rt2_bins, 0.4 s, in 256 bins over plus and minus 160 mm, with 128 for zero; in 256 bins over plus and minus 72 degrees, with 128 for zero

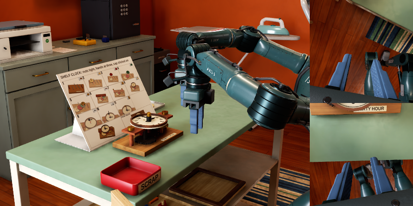R 514 5 185, 1 0 -100, -14 -99 0, 30. L 430 250 188, 0 0 -100, -14 -99 0, 33. Base. Camera 239 1325 604, 27 -91 -30, -96 -28 0

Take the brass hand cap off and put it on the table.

0 128 128 128 128 128 128 185 128 128 128 128 128 128 178 199 167 115
